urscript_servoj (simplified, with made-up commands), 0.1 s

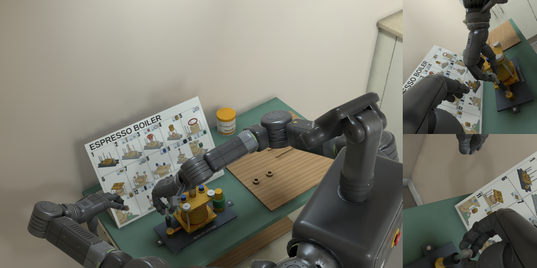R joints 73 15 -80 93 38 -79 66, 527 30 133, 0 0 -100, 98 17 0, 5, tips 12 37 123, 24 58 126, 6 56 124, -10 43 56, -22 42 51. L joints 78 23 -45 31 104 -98 -88, 596 195 208, -3 -28 -96, 10 95 -28, 96, tips 15 12 123, 21 -106 124, 4 -106 125, -13 -107 122, -28 -104 102. Torso joints 291. Base. Camera -147 727 1281, 45 -60 -66, -83 -56 -6
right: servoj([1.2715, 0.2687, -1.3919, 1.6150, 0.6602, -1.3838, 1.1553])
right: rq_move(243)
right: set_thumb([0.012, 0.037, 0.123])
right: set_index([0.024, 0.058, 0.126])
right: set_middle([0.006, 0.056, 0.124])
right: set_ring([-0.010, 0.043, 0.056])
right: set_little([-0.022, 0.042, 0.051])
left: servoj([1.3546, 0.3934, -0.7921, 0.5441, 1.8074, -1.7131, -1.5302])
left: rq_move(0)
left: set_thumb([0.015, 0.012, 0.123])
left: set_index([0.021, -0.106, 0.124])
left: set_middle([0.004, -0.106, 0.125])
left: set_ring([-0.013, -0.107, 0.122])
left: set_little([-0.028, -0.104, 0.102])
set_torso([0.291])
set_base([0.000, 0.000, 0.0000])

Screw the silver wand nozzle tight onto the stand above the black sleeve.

right: servoj([1.2708, 0.2562, -1.3909, 1.6109, 0.6426, -1.4173, 1.1954])
right: rq_move(255)
right: set_thumb([0.017, 0.054, 0.118])
right: set_index([0.021, 0.046, 0.121])
right: set_middle([0.006, 0.049, 0.121])
right: set_ring([-0.010, 0.043, 0.055])
set_base([0.000, 0.000, -0.0002])
